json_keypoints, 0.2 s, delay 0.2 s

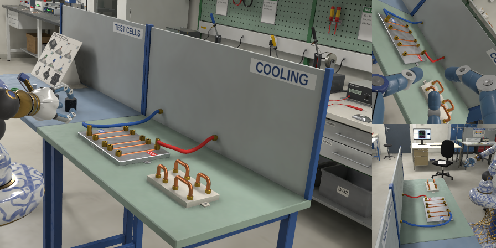R 271 -99 298, 73 65 -21, 68 -67 29, 34, tips 0 -25 146, 21 12 147, -21 12 147. Base. Camera -18 -1447 679, 43 86 -29, 90 -42 8
{"arm": {"points": [183.1, -177.6, 323.3, 252.5, -81.5, 290.7, 289.0, -117.4, 306.3], "thumb": [0.0, -24.9, 146.4], "index": [21.3, 12.5, 146.9], "middle": [-21.3, 12.5, 146.9]}, "base": [0.0, 0.0, 0.000]}

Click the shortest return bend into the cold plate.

{"arm": {"points": [225.3, -182.7, 310.0, 294.7, -88.9, 271.1, 331.6, -125.8, 285.5], "index": [21.5, 12.8, 147.0], "middle": [-21.6, 12.7, 147.0]}, "base": [0.0, -0.1, 0.000]}
